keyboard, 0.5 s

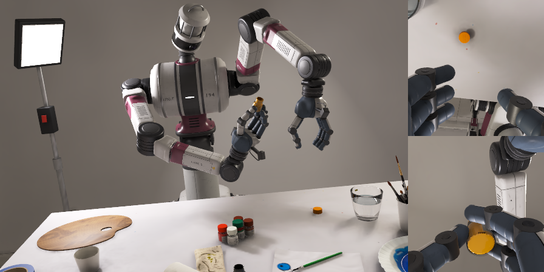R 144 213 1206, 39 -87 -29, 77 14 62, 19, tips 0 -15 143, 23 -2 142, 0 22 147, -23 16 147. L 290 324 1168, -9 99 7, -99 -8 -12, 45, tips 0 32 145, 23 -30 147, 0 -31 147, -23 -30 147. Camera 550, -2 22 97, 99 10 0

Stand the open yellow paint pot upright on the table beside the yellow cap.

R> x15 L> a40 r121 w9 i4 e24 j14 x1
